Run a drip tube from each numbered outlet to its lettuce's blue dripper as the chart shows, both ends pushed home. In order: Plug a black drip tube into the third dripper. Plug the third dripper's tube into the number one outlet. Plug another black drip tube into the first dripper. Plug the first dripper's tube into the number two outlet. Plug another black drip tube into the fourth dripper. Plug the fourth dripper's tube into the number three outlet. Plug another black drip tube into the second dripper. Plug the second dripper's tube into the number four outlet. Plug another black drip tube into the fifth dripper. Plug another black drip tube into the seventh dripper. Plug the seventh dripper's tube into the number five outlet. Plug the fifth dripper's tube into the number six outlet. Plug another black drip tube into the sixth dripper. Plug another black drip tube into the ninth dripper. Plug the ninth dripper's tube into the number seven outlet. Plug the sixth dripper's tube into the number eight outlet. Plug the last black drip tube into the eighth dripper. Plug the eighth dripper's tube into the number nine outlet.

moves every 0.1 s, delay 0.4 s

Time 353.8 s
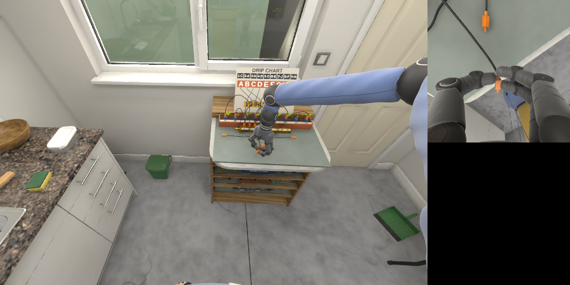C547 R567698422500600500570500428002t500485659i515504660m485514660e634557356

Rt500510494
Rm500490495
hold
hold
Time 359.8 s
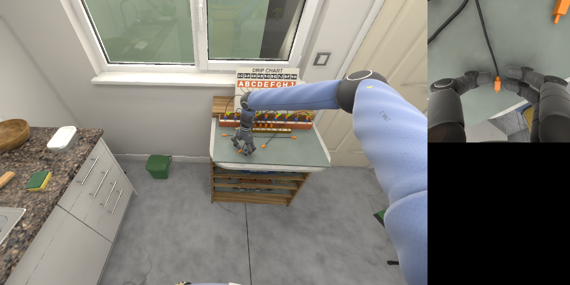C547 R546716438500600499572500431022t500477659i515521660m485521660e607572368

R528462507
R537471510500502500500
R543481512500503500500
R547488513500504500500
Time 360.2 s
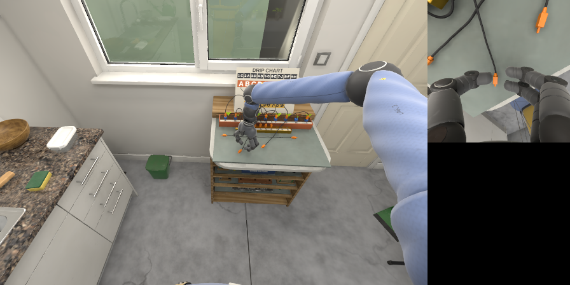C547 R550705439500600500572500431022t500477659i515521660m485521660e611566367

R545490513500504500500
R538492510500503500500
R525493506501502500500
R512495502
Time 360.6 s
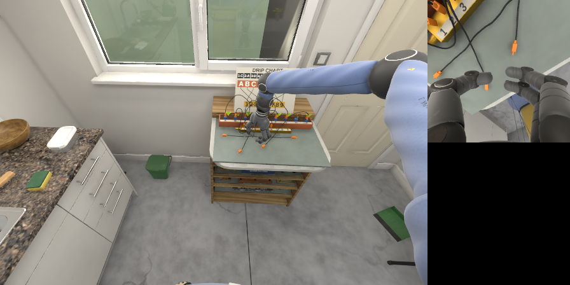C547 R567694444500600500570500429022t500477659i515521660m485521660e620558364

R503497500500501499500
hold
hold
R499509498
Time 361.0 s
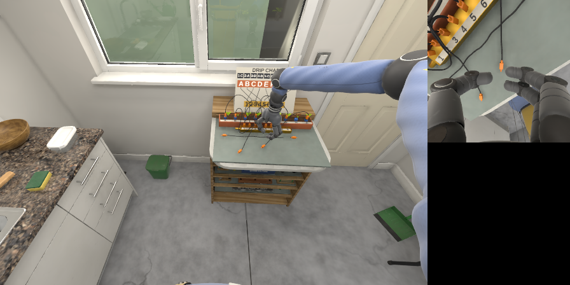C547 R581692448499600501567501426022t500477659i515521660m485521660e626556360

R500520498
R501533497
R501540497
R501539497
